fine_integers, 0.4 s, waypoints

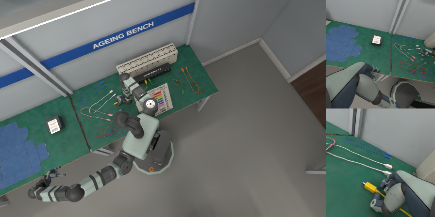R 457 -250 799, 27 36 -89, 80 -60 1, 8, tips 14 25 90, 15 54 91, 5 37 62, -8 34 56. L 449 420 1146, -54 -60 -59, -81 18 55, 60, tips 12 11 103, 13 -88 104, 5 -37 62, -8 -34 55. Base. Camera -143 141 2523, 10 -28 -95, -92 -40 2
45725,-24969,79882,-25682,-12925,-6140,802,1449,2465,9027,1465,5384,9131,530,3670,6230,-850,3370,5554,44948,42007,114552,15811,-15386,464,6039,1229,1066,10303,1292,-8776,10427,490,-3689,6216,-805,-3357,5531,0,0,0

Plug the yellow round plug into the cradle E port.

45760,-24992,79890,-25687,-12920,-6140,58,1449,2915,9027,1540,4657,9149,525,3703,6279,-854,3361,5469,45020,41999,114521,15810,-15385,462,5947,1235,1004,10328,1240,-8912,10376,488,-3688,6205,-803,-3358,5521,-17,-21,7
